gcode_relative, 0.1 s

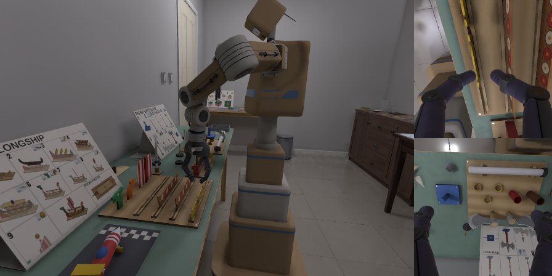R 307 -351 314, 0 0 -100, 0 100 0, 126, tips 0 -74 146, 0 74 147. L 275 432 75, 0 0 -100, 99 -10 0, 19, tips 0 18 146, 0 -17 147. Base. Camera 113 1166 423, 17 -95 -25, -98 -18 2

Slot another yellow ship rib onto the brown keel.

T1 G91 G1 X0.0 Y0.3 Z0.1
T2 G91 G1 X-3.6 Y6.7 Z-2.9 A-0.2 B0.1 C1.8 S18.9
